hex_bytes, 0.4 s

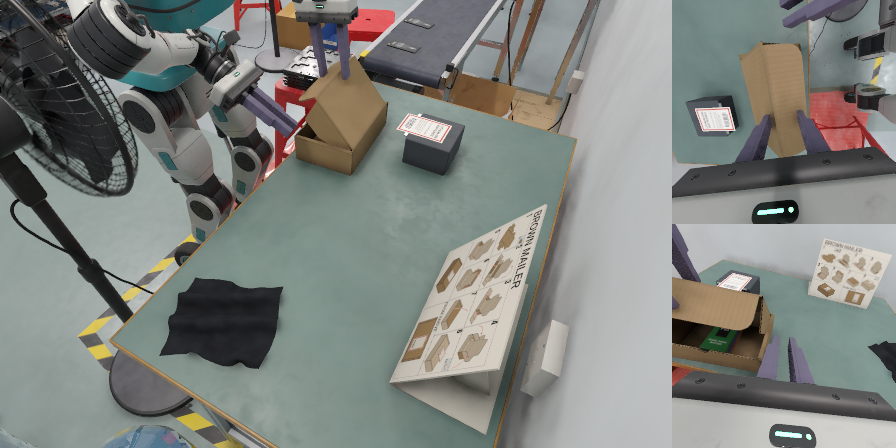R -105 547 762, 78 53 -34, -39 -3 -92, 16. L -4 492 906, 13 99 -6, -90 14 42, 48. Base. Camera 1390, 0 75 66, 100 0 0

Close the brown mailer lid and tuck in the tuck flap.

800800800800800800DFB800845906A1A7FD8039F0800800800
